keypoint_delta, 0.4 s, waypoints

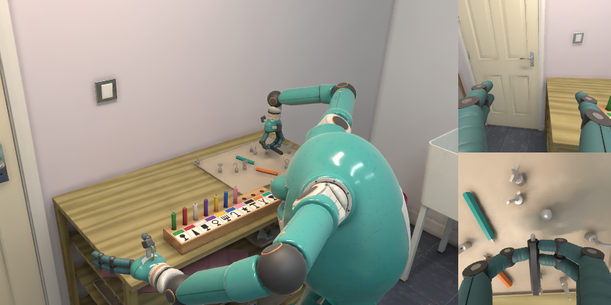R 210 919 1891, -2 100 -2, 81 3 59, 10, tips 0 -15 129, 12 12 130, -12 12 130. L -257 772 979, -72 5 70, 70 6 71, 126, tips 0 75 145, 12 -74 147, -12 -74 147. Base. Camera 977, 1 45 89, 100 -3 0

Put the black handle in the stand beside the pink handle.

R499466459474490467451498462t500513492i500490495m500489495 L500500500 B500500500
